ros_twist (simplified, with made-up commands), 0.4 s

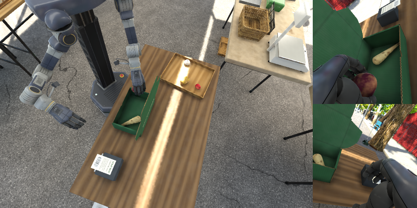R 441 -449 188, 29 25 -92, 93 13 33, 62, tips 15 8 125, 21 86 126, 4 85 125, -12 86 122, -27 88 109. L 497 -86 140, 10 -6 -99, -84 53 -11, 46, tips 16 -16 124, 21 -75 125, 4 -79 125, -12 -77 121, -27 -75 109. Base. Camera 909 -422 1015, -26 36 -90, 72 69 7

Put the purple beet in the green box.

right_twist: {linear: {x: 0.000, y: 0.000, z: 0.000}, angular: {x: 0.00, y: 0.00, z: 0.00}}
right_gripper: {position: 0.063}
right_thumb: {thumb_x: 0.000, thumb_y: 0.000, thumb_z: 0.000}
right_index: {index_x: 0.000, index_y: 0.000, index_z: 0.000}
right_middle: {middle_x: 0.000, middle_y: 0.000, middle_z: 0.000}
right_ring: {ring_x: 0.000, ring_y: 0.000, ring_z: 0.000}
right_little: {little_x: 0.000, little_y: 0.000, little_z: 0.000}
left_twist: {linear: {x: 0.049, y: -0.145, z: -0.103}, angular: {x: 0.00, y: 0.00, z: -0.15}}
left_gripper: {position: 0.031}
left_thumb: {thumb_x: 0.000, thumb_y: 0.000, thumb_z: 0.000}
left_index: {index_x: 0.000, index_y: 0.000, index_z: 0.000}
left_middle: {middle_x: 0.000, middle_y: 0.000, middle_z: 0.000}
left_ring: {ring_x: 0.000, ring_y: 0.000, ring_z: 0.000}
left_little: {little_x: 0.000, little_y: 0.000, little_z: 0.000}
cmd_vel: {linear: {x: 0.000, y: 0.000}, angular: {z: 0.000}}
